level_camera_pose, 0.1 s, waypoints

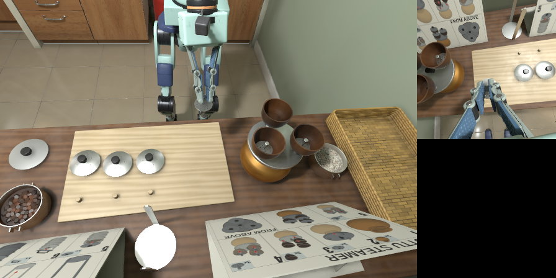R 28 423 395, 10 91 -41, -96 -1 -26, 11. Camera 684, 8 85 53, 100 -9 0
R507606349510591459404499474011

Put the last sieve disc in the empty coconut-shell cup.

R521605349514591460406499466000
